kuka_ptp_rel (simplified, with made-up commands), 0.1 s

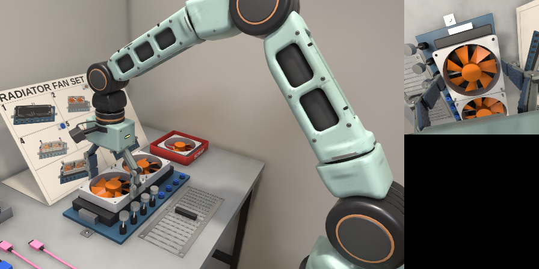R joints 4 35 14 90 -10 56 93, 569 55 60, 0 0 -100, 98 17 0, 119. Torso joints 235. Base. Camera 54 441 505, 51 -75 -42, -80 -59 9

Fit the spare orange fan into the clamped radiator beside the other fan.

PTP_REL {A1 -0.10, A2 0.04, A3 -0.06, A4 -0.08, A5 -0.06, A6 0.11, A7 0.12}
GRIP(129.7)
